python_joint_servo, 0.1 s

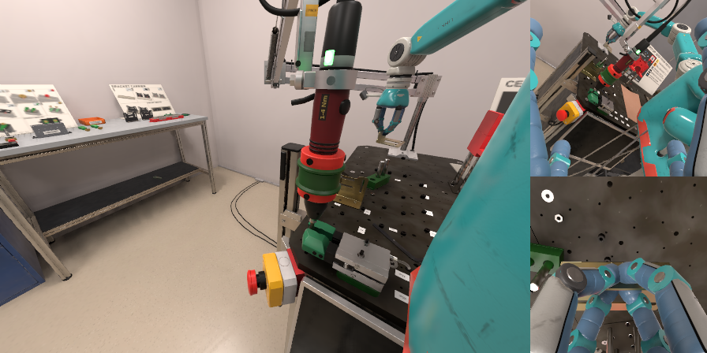R joints 44 108 -79 69 -59 66 -78, 267 -755 979, 0 0 -100, -72 -70 1, 0, tips 0 -6 122, 6 0 123, 0 7 123, -6 0 122. L joints 42 81 -45 116 -1 46 -96, 382 177 1176, 0 -100 1, 0 1 100, 126, tips 0 73 123, 73 0 123, 0 -73 123, -73 0 123. Torso joints 494. Base. Head -46 28. Camera 139 -66 1116, 62 -64 -46, -72 -70 0
right.servo_j([0.770, 1.885, -1.378, 1.206, -1.021, 1.154, -1.359])
right.gripper.move(0.000)
right.move_thumb(0.000, -0.006, 0.122)
right.move_index(0.006, 0.000, 0.123)
right.move_middle(0.000, 0.007, 0.123)
right.move_ring(-0.006, 0.000, 0.122)
left.servo_j([0.739, 1.413, -0.793, 2.033, -0.013, 0.808, -1.677])
left.gripper.move(0.126)
left.move_thumb(0.000, 0.073, 0.123)
left.move_index(0.073, 0.000, 0.123)
left.move_middle(0.000, -0.073, 0.123)
left.move_ring(-0.073, 0.000, 0.123)
torso.move(0.494)
base.move(0.000, 0.000, 0.000)
head.move(-0.799, 0.480)

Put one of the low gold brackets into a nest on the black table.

right.servo_j([0.748, 1.964, -1.388, 1.364, -1.019, 1.100, -1.143])
right.move_thumb(0.000, 0.023, 0.096)
right.move_index(-0.032, 0.000, 0.079)
right.move_middle(0.000, -0.031, 0.079)
right.move_ring(0.032, 0.000, 0.079)
left.servo_j([0.738, 1.414, -0.792, 2.034, -0.012, 0.808, -1.678])
